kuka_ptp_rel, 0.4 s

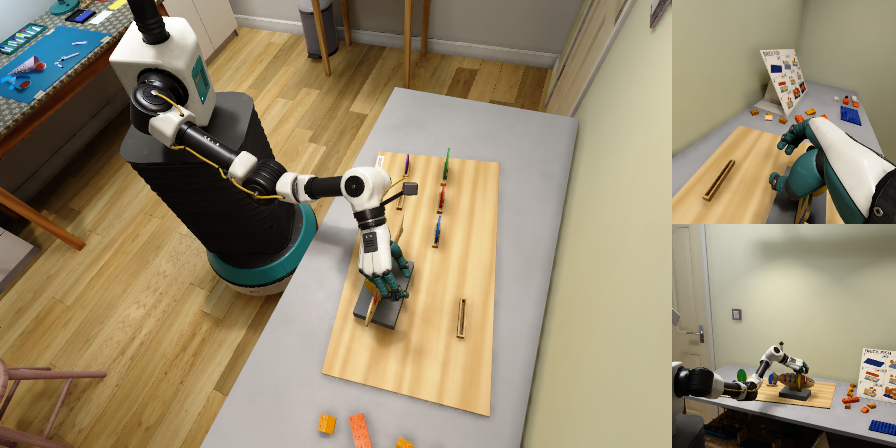R joints 64 21 54 -34 -79 95, 664 -567 149, 48 -27 -84, -24 -96 17, 35, tips 15 22 124, 23 72 125, 6 72 125, -10 40 66, -21 39 60. Torso joints 219. Base. Camera 642 -863 864, -15 52 -84, 99 7 -14

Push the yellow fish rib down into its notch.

PTP_REL {A1 -0.26, A2 -0.04, A3 -1.41, A4 -0.09, A5 1.21, A6 0.95}
GRIP(35.3)
SET_ring({ring_x 0.0, ring_y -0.5, ring_z 1.0})
